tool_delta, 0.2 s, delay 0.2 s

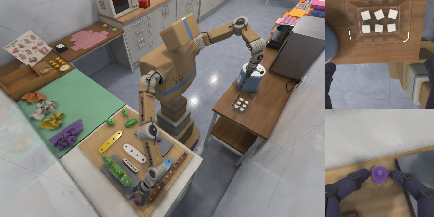R -233 1068 147, -52 79 -33, -55 -1 84, 29, tips 0 -23 146, 0 23 147. L 588 873 919, 0 100 0, -65 0 -76, 126, tips 0 75 146, 0 -74 147. Base. Camera 1915, -5 79 61, 100 7 0

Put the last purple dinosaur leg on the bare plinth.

R500500500500500500477t500509500i500491500 L500500500500500500500 B500500500
